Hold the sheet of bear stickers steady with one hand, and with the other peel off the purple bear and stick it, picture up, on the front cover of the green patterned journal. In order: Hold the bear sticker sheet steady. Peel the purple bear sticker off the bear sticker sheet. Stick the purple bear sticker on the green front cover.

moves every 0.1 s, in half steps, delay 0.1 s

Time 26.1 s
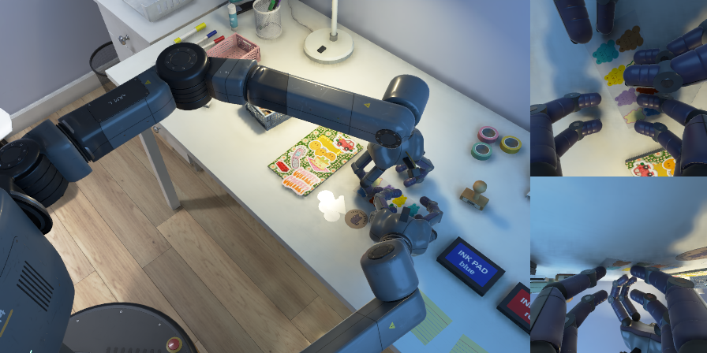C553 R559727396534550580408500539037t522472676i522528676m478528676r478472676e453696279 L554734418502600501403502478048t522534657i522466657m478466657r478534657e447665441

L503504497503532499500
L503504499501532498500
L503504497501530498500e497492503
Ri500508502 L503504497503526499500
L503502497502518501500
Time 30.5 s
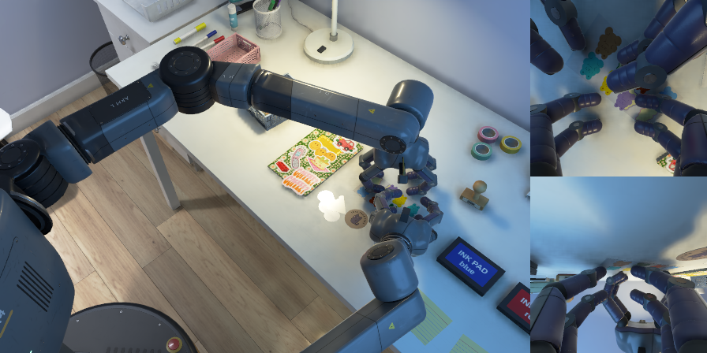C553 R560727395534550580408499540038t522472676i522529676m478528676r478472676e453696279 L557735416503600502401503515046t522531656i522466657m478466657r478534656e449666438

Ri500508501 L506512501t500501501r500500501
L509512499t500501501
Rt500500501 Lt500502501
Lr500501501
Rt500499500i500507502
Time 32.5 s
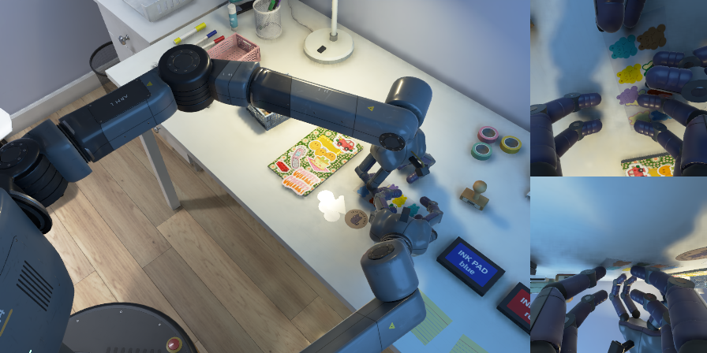C553 R559727396534550580408499539038t522472676i522529676m478528676r478472676e453696279 L556735420502600504409504459049t522535656i522466657m478466657r478534658e448665439

L485494494492494503500r500500499
Rt501499501 L491498496494496504500r500498499
L498500499
hold
hold
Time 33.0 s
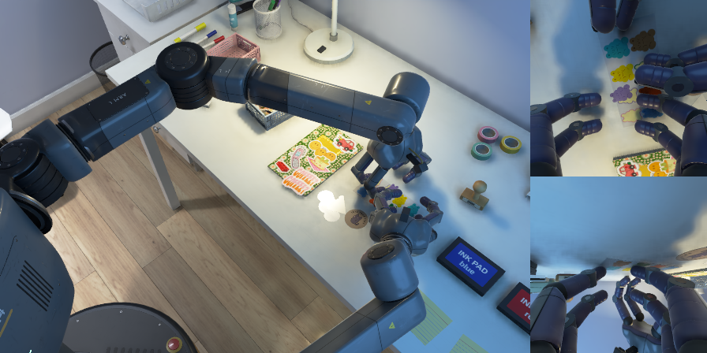C553 R559727395534550580408500540038t522472676i522529676m478528676r478472676e453696279 L553733418500600501410500456048t522534657i522466657m478466657r478534657e447665440

L509506504503498499500
L515508506505494498500
L517508505505494498500
Rt500498500 L516506504503496497500
L509510504503498499500
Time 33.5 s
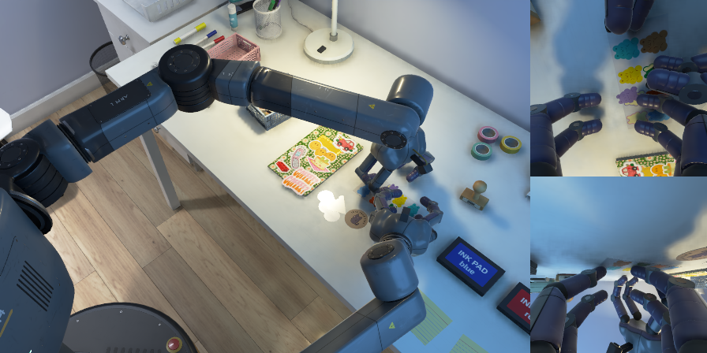C553 R559727395534550580408500540038t522472676i522529676m478528676r478472676e453696279 L556734419501600504412503453048t522534657i522466657m478466657r478534657e449665439

L506512502
L504510500
L502510501
Lt500501500
Ri500507503 L502508501
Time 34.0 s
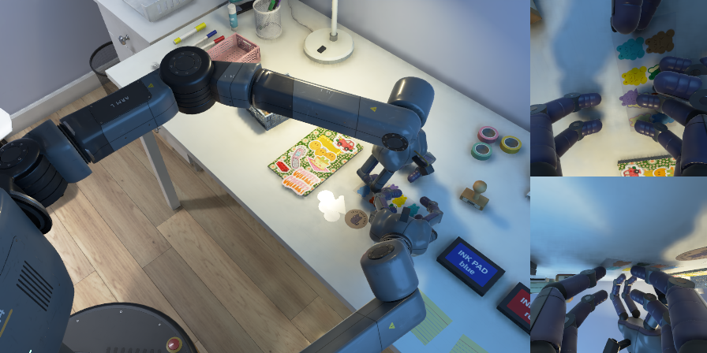C553 R559727396534550580408499540038t522471676i522529676m478528676r478472676e453696279 L557735420502600504412504453048t522533656i522466657m478466657r478534657e449665438

Rt501498501 L502502501
L500496500
L491496496498500504500t500501501
Ri500508502 L482500492495500507500
L478502491495500507500
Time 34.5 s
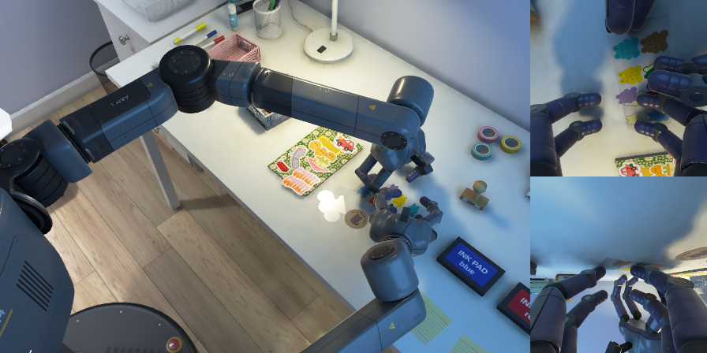C553 R559727395534550580408499539038t522471676i522528676m478528676r478472676e453696279 L555734419501600504412502453049t522534657i522466657m478466657r478534657e449665438

Rt501499500 L480504491497500507500t500499500
L489506495
L497510497
L501512498
Ri500508502 L502512501
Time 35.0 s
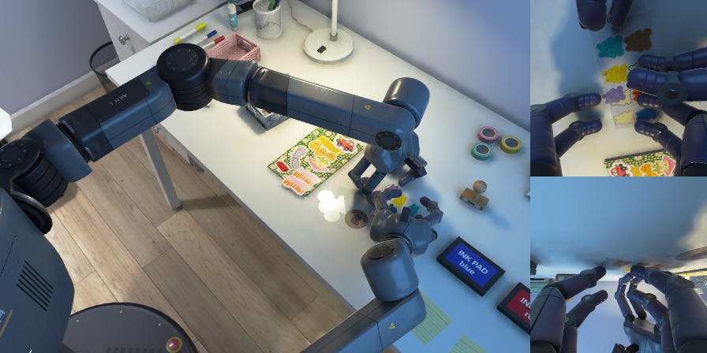C553 R559727395534550580408500539038t522471676i522529676m478528676r478472676e453696279 L551735417497600502412498453048t522534657i522466657m478466657r478534657e447666440

hold
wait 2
L498508499
Rt500499500
L497508501
L497508501t500501500
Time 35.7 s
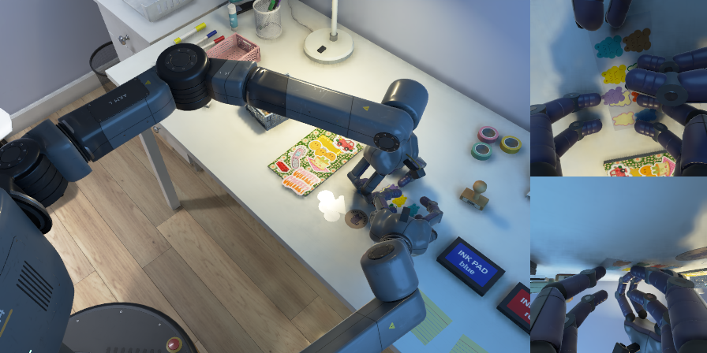C553 R559727396534550580408500539038t522471676i522528676m478528676r478472676e453696279 L550735417497600501412498453048t522534657i522466656m478466657r478534657e447666441

hold
L498506499
hold
hold
Ri500509501 L499506502
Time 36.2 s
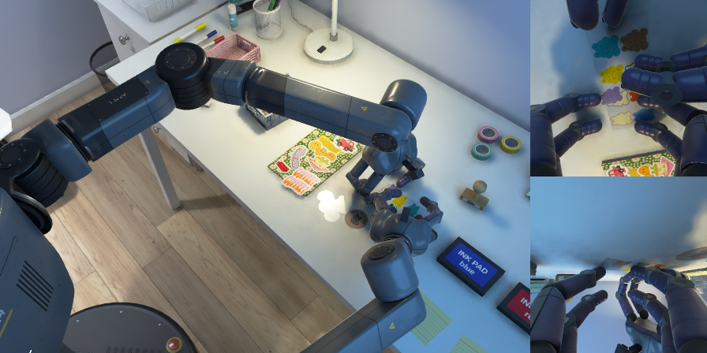C553 R559727395534550580408499539038t522471676i522528676m478528676r478472676e453696279 L549735416497600501412498453049t522534657i522466656m478466657r478534657e447666442

hold
Rt501500501 L498506499i500500501
Ri500508502
hold
L500508500i500500501
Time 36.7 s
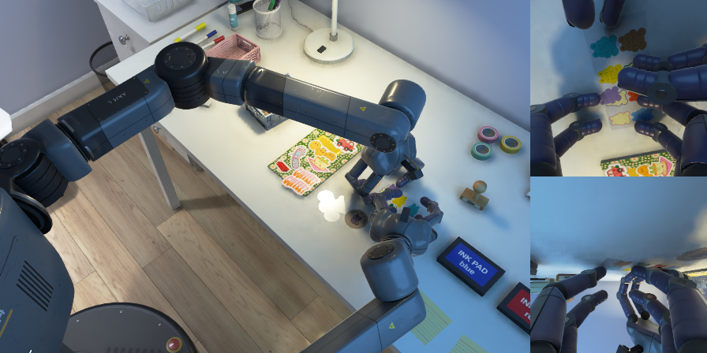C553 R560727395534550579408500540038t522472676i522530675m478528676r478472676e453696279 L549735416497600501412498453050t522534657i522465657m478466657r478534657e446666442

Li500500501
Rt501498500i500507502 L500508500499500502500
hold
Li500501501
Ri500506503
L499506502
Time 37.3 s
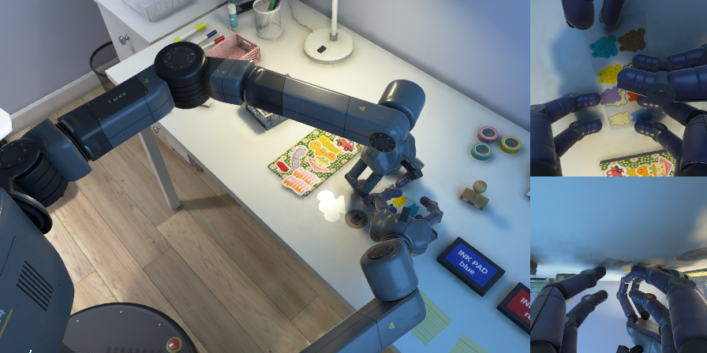C553 R559727396534550580408500540038t522471676i522529675m478528676r478472676e453696279 L549735416497600501412498453050t522534657i522465657m478466657r478534657e446666442

Rt500499501 L499504502
L502500501
L502498501i500500501
Ri500507502 L502494501e501490498
L501488503
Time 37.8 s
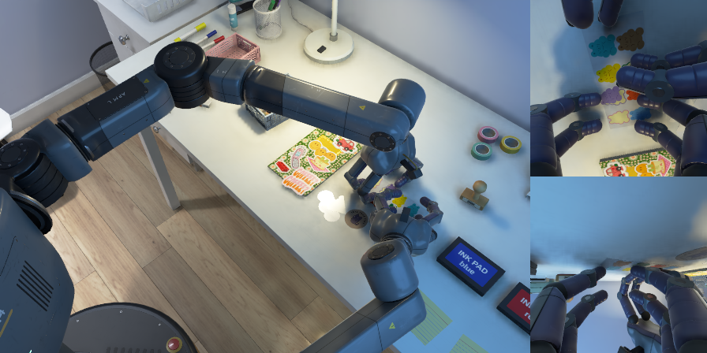C553 R559727395534550580408499540038t522471676i522529676m478528676r478472676e453696279 L548735416496600501412497453049t522534657i522466658m478466657r478534657e446666442

L502482505
Rt501499500 L501478509
L498476510
L499486508i500500499
hold
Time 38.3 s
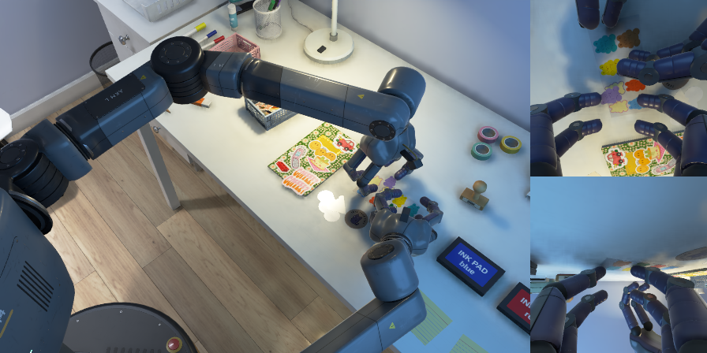C553 R559727395534550580408499539038t522471676i522529676m478528676r478472676e453696279 L548728418497600501412498453049t522534657i522466658m478466657r478534657e445663443

hold
L502504501
hold
L501500503t500501503i500495507m500496507r500504507
R499520502 L497492507t500505511i500493514m500495512r500505512
R499514502 L490480518501500498500t500506513i500492514m500494511r500505511
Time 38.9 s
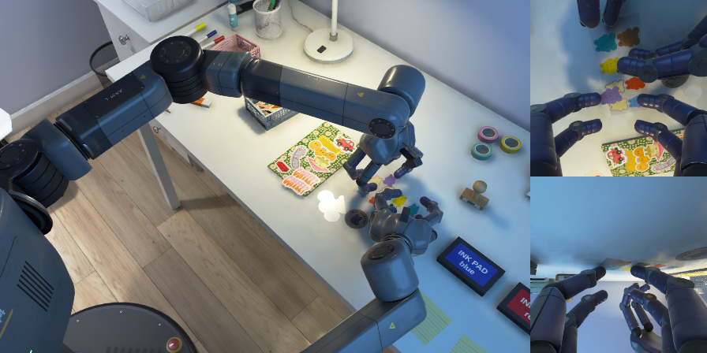C553 R559727395534550580408500539038t522471676i522529676m478528676r478472676e453696279 L547728418496600501412497453050t522535658i522465658m478465659r478535658e445663443

R499504502 L477472538i500495508m500495508r500505508
R500492500i500507501 L464468554503500499500t500505505i500499502
R497478497t500500499 L459474561503498497500t500506503e453490545
R497466488i500499499 L458480563502500496500t500502500
R495456472t499501500i500495499 L457484566502500496500t500498499
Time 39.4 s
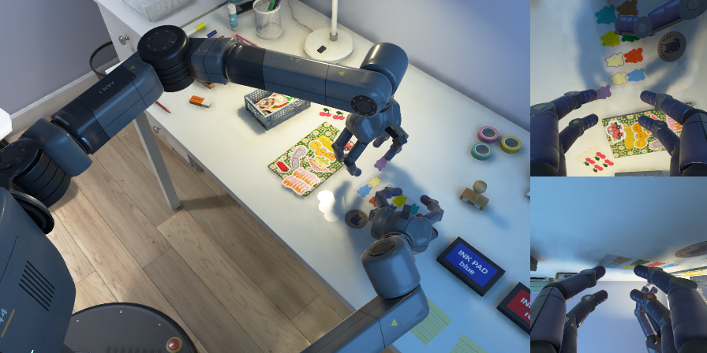C553 R559725395534551579408500539045t523471676i522535677m478528676r478472676e453694278 L540721429499600503412500452067t522544672i522457672m478457671r478543671e435661453

R492452464i500494499 L457492566t500498499
R490452457 L458494567503500499500
R489452454 L458496567503500497500
R489454450 L457498566
R488456451 L457500564503500499500
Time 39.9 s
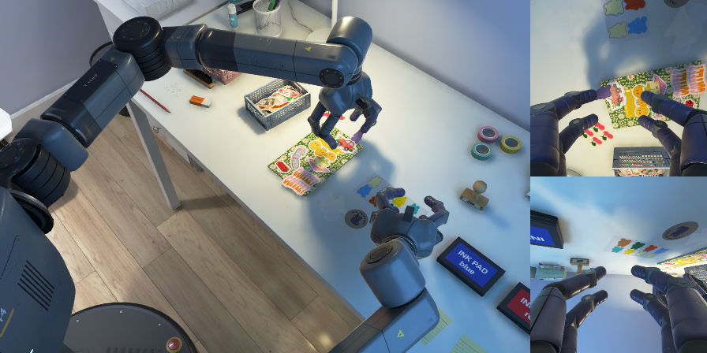C553 R557712385534551579408500540039t522472676i522529676m478528676r478472676e454690264 L528718448502600505412504452066t522543671i522457671m478457671r478543671e420663464

R490458452 L463504560503500499500
R491462455 L470508550503500499500
R493474465 L479508534
R495484476 L485508520501500498500
R497492488 L493506510
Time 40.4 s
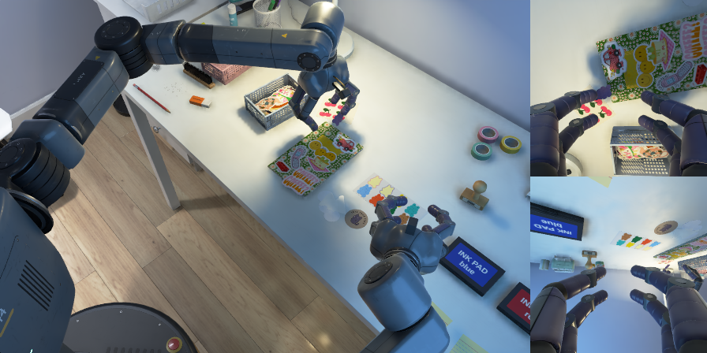C553 R554701373534551579408500540038t522472676i522529676m478528676r478472676e453687252 L519719463504600507412507453066t522543671i522457671m478457671r478543671e409666469

hold
hold
hold
hold
L498500499
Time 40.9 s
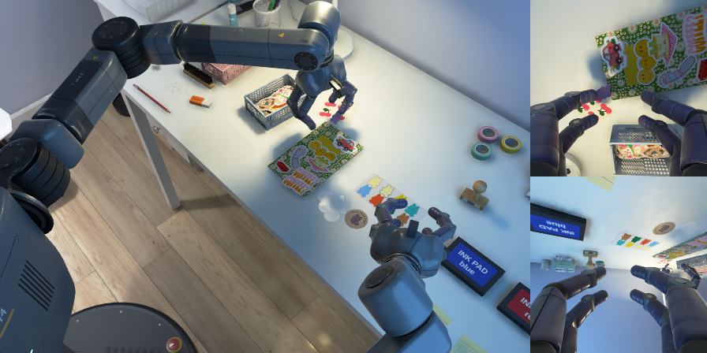C553 R554700371534551579408500539038t522472676i522529676m478528676r478472676e453686251 L518720464505600507412507453066t522543671i522457671m478457671r478543671e408667470

L496498498
L498496499
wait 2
L498500499
Lt500506503i500506503
Lt500491505
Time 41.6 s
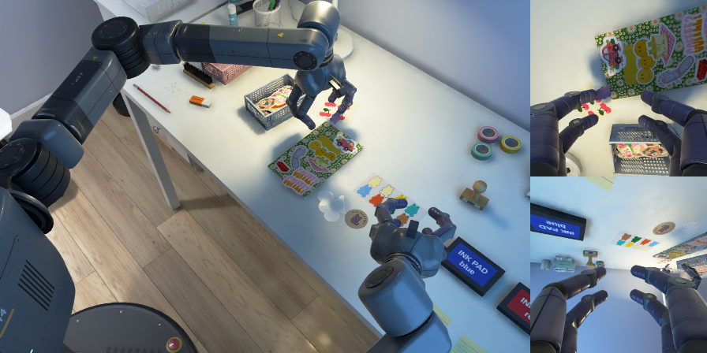C553 R554700371534551579408500539038t522472676i522529676m478528676r478472676e453686251 L518720464505600507412507453066t522543671i522457671m478457671r478543671e407667470

Lt500492506i500506503
Lt500490505i500507503
Lt500486502i500507503
Lt500482499i500507502
Lt500480498i500509501
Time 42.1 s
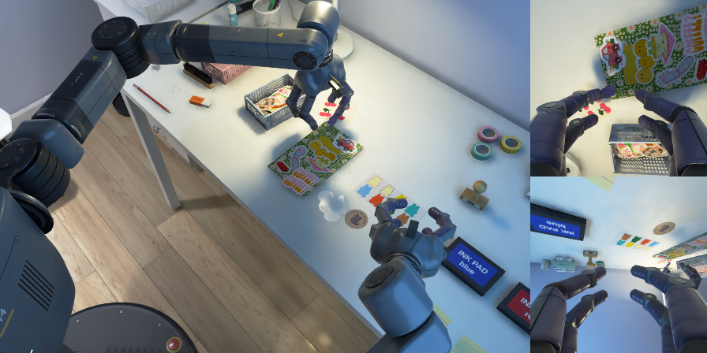C553 R554700371534551579408500539038t522472676i522529676m478528676r478472676e453686251 L518720464505600507412507453048t522533679i522466676m478457671r478543671e407667470

Lt500486498i500511500
Li500511499
Lt500497499i500509499
Li500505499
hold
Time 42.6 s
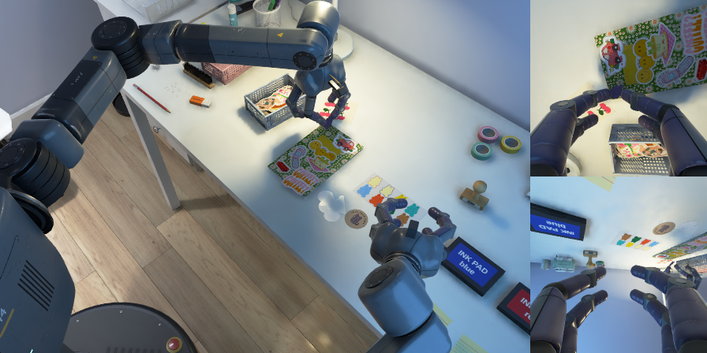C553 R554700371534551579408500539038t522472676i522529676m478528676r478472676e453686251 L518720464505600507412507453013t522512676i522480677m478457671r478543671e407667470

hold
hold
Lt500498500i500508500
hold
hold
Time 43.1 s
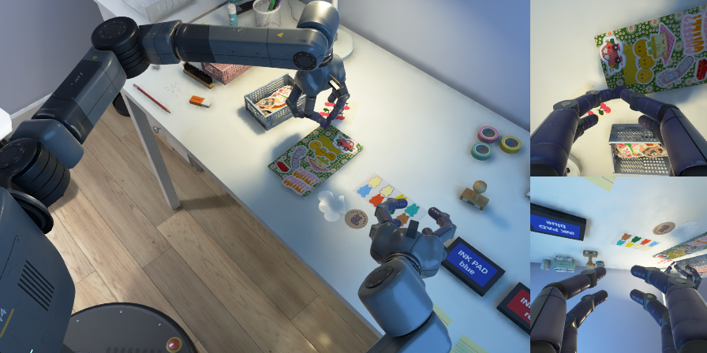C553 R554700371534551579408500539038t522472676i522529676m478528676r478472676e453686251 L518720464505600507412507453009t522511676i522483676m478457671r478543671e407667470

hold
hold
hold
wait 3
L501508503
L500516504
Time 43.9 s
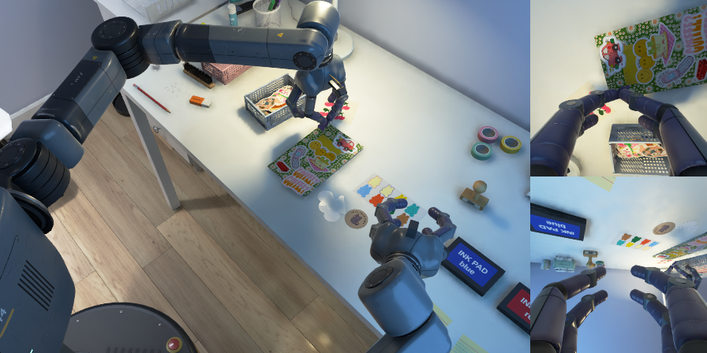C553 R554700371534551579408500539038t522472676i522529676m478528676r478472676e453686251 L518720464505600507412507453001t522510676i522490676m478457671r478543671e407667470

L500518504
L500516504501500498500
L499516502
L500516500
L500516500
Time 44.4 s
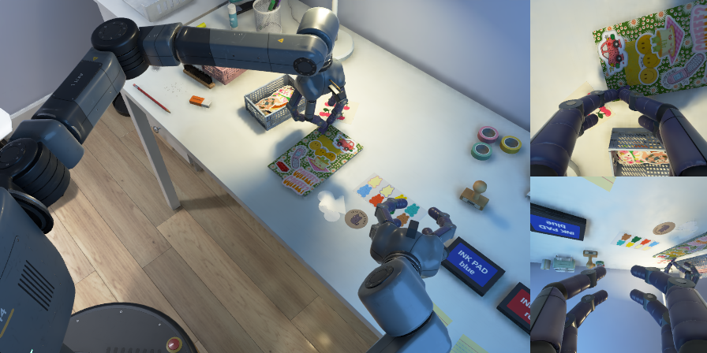C553 R554700371534551579408500539038t522472676i522529676m478528676r478472676e453686251 L518724465505600507412508453001t522510676i522490676m478457671r478543671e407668470

L500514500
L500512500
L500510500
L498510499
L498512499
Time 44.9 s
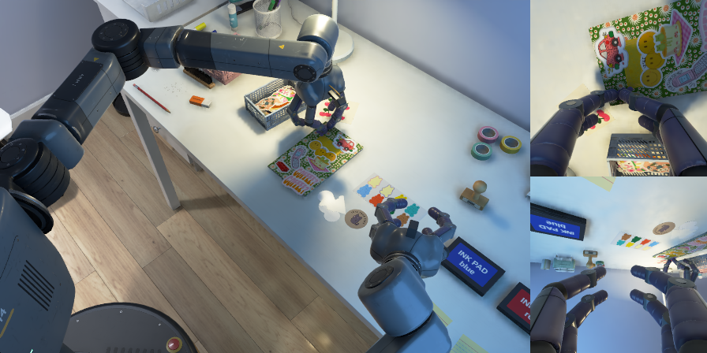C553 R554700371534551579408500539038t522472676i522529676m478528676r478472676e453686251 L518728465505600507412508453001t522510676i522490676m478457671r478543671e407668470

L500510500i500503499
Lt500503502i500505498
Lt500504503i500507497
Lt500505504i500508496
R502500501 Lt500507504i500509496
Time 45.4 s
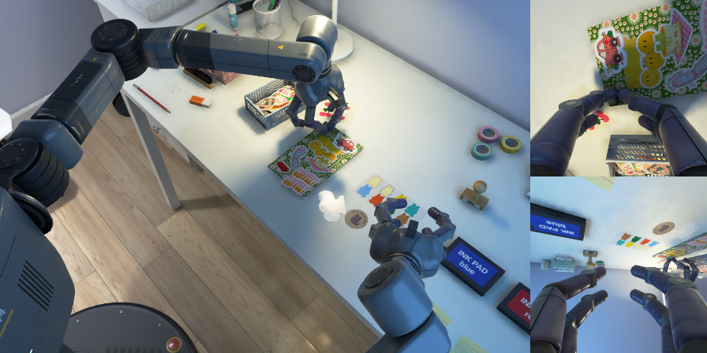C553 R554700371534551579408500539038t522472676i522529676m478528676r478472676e453686251 L518729465506600506412508453001t522508675i522488677m478457671r478543671e406669470

Lt500508504i500510495
Lt500510504
Lt499510503i500493499
Lt499511503
Lt500511502i500493499
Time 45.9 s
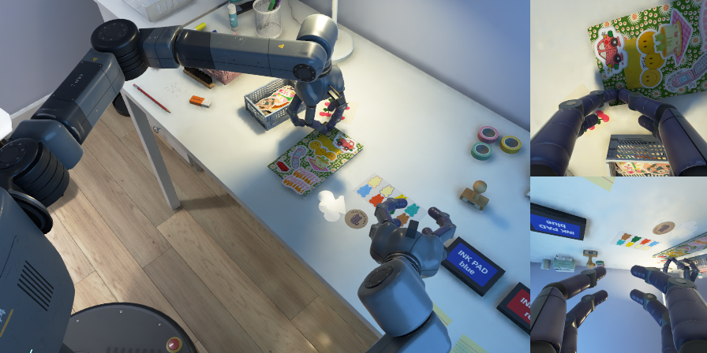C553 R554700371534551579408500539038t522472676i522529676m478528676r478472676e453686251 L518729465506600506412508453002t522509676i522488677m478457671r478543671e406669470

Lt500509502i500490501
Lt501507502i500489501
R500500500 Lt501505502i500488501
Lt502503503i500488501
Lt501501503i500488501
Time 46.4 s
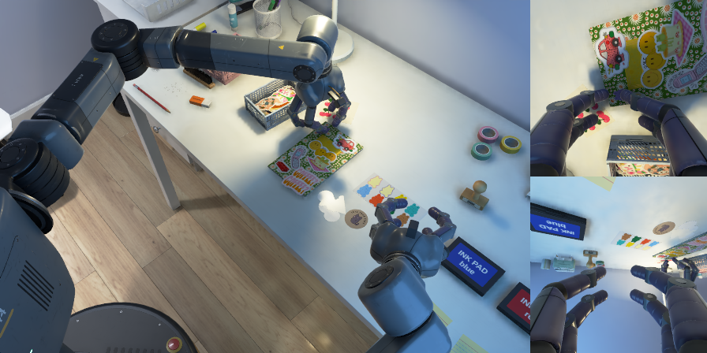C553 R554700371534551579408500539038t522472676i522529676m478528676r478472676e453686251 L518729465506600506412508452017t522511675i522475677m478457671r478543671e406669470

Lt501500504
Lt500500503
Lt499500502
Lt498502500
R502502501 Lt498503498
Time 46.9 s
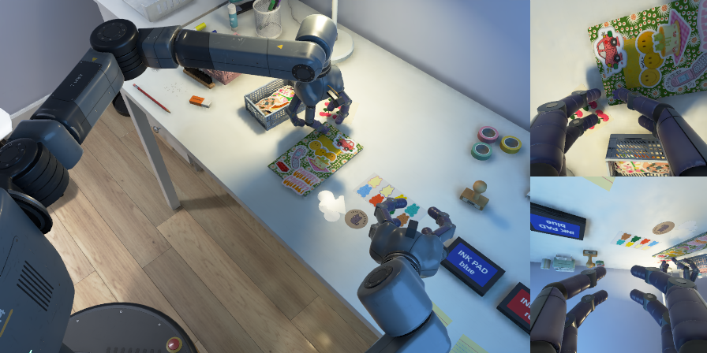C553 R554700371534551579408500539038t522472676i522529676m478528676r478472676e453686251 L518728465506600506412508453027t523508678i522462678m478457671r478543671e406669470

Lt499505497
L501504503t500506497
L499492502
L500482500t501504501
L500474500t501498502i500499499
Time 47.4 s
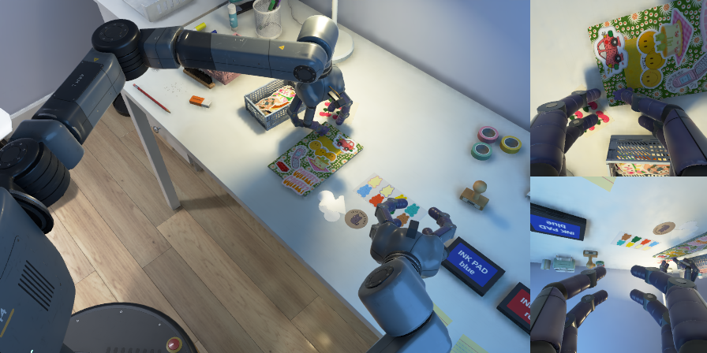C553 R554700371534551579408500539038t522472676i522529676m478528676r478472676e453686251 L518729465505600507412508453032t521513673i522462678m478457671r478543671e406669470

L500470500t501496502i500498499
L500470500
L500476500i500498499e503488497
L500484500t500499500i500499499
hold
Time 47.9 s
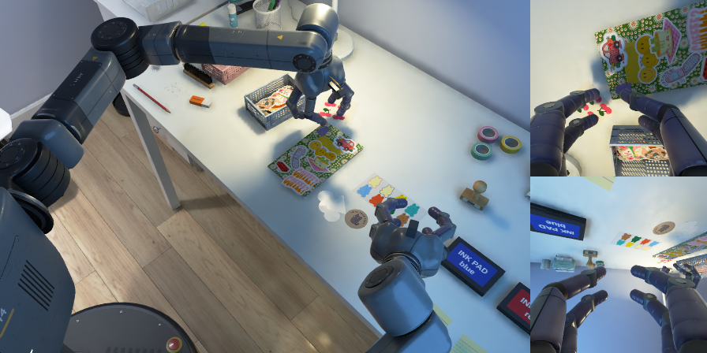C553 R554700371534551579408500539038t522472676i522529676m478528676r478472676e453686251 L518721466505600507412508453031t522510676i522460677m478457671r478543671e407667470

hold
hold
hold
L501510503
L504524506
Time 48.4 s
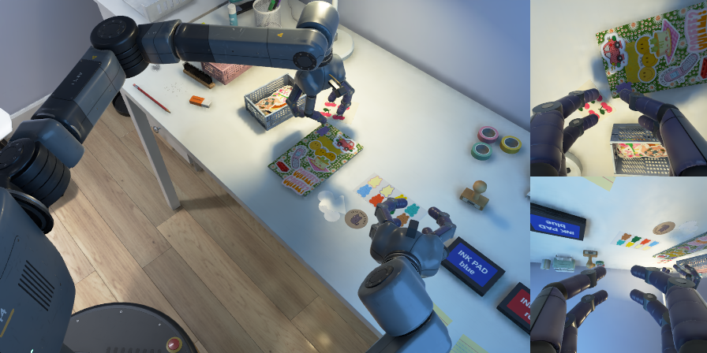C553 R554700371534551579408500539038t522472676i522529676m478528676r478472676e453686251 L518720466505600507412508453031t522510676i522459676m478457671r478543671e407666470

L506530507
L504528506
L501522503
L498514499
L498510499
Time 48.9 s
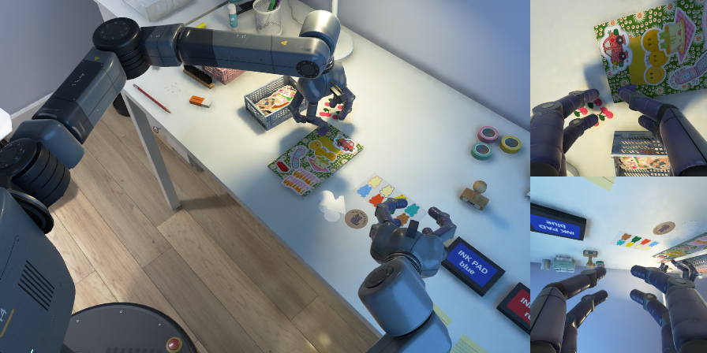C553 R554700371534551579408500539038t522472676i522529676m478528676r478472676e453686251 L519727467505600507412508453031t522510676i522459676m478457671r478543671e408667470

L500508500
hold
Lt499500501
hold
Lt499500502
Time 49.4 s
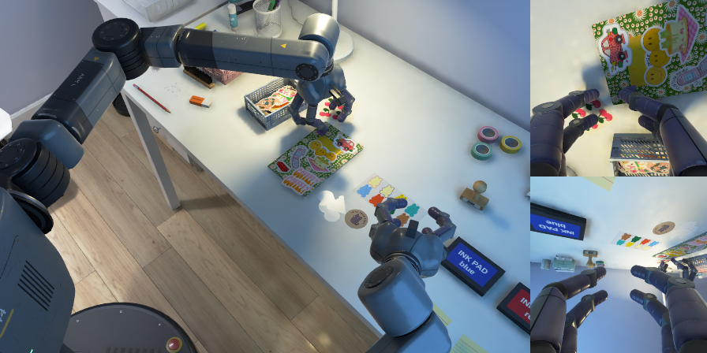C553 R554700371534551579408500539038t522472676i522529676m478528676r478472676e453686251 L519729467506600507412508453031t522510676i522459676m478457671r478543671e407668470

L499498502
L499490502
L499478502t501501500
L500468500t501500499
L501476498
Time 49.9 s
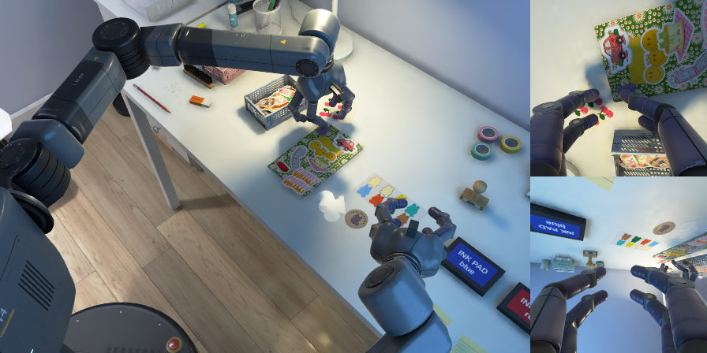C553 R554700371534551579408500539038t522472676i522529676m478528676r478472676e453686251 L519726467505600507412508453031t521510677i522459676m478457671r478543671e407668470

L501490498t500500499
hold
hold
Rt500496500i500503500m500504500r500496500 L502482490t500518502i500492500m500494505r500506505
Rt500487500i500512500m500513500r500487500 L504462480t500542501i500483500m500486505r500514505
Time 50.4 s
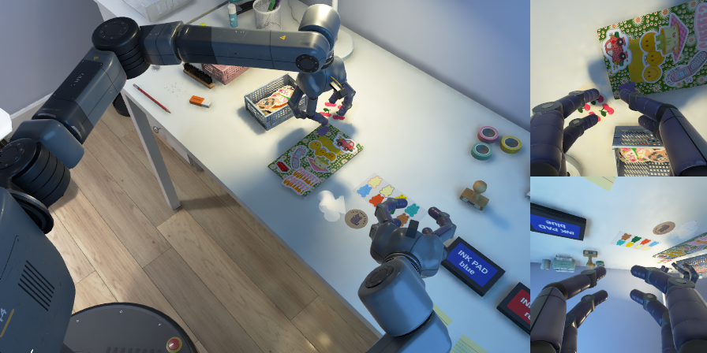C553 R554700371534551579408500539038t522472676i522529676m478528676r478472676e453686251 L519723467505600507412508453031t522510676i522459676m478457671r478543671e407667470

Rt500480500i500520500m500520500r500480500 L503452467t500539500i500482500m500485503r500515503
Rm500517500r500483500 L502450455t500532498r500510501
Rt500491500 L502450449t500515498
L501452446
L500454444e515478491
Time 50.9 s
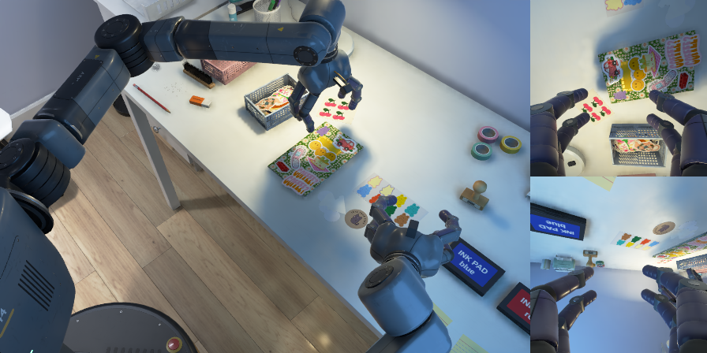C553 R554700371534551579408500539078t522451676i522549676m478548676r478451676e453686251 L520710455506600507412508453098t522559676i522441676m478441676r478559676e411665468

L499460445e515478491
L499468456e514490493
L497482471
L499492487
L500496496
